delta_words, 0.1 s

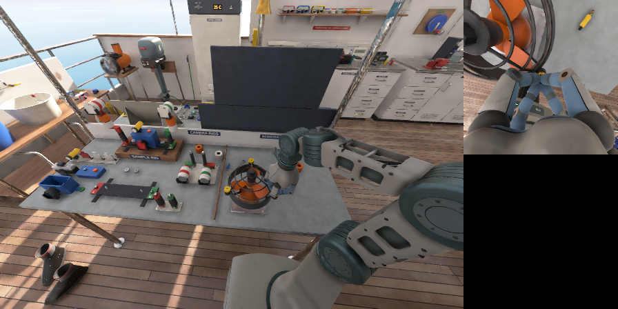R 184 551 344, 0 100 0, 83 0 -56, 5, tips 0 -12 155, 12 0 155, 0 12 155, -12 0 155. Base. Head 9 45. Camera 733, 0 71 71, 100 0 0

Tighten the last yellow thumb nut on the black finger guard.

R right 1 up 5 near 1 ccw 7 open 1t500499501i499500500m500500500r500500500 B500500500
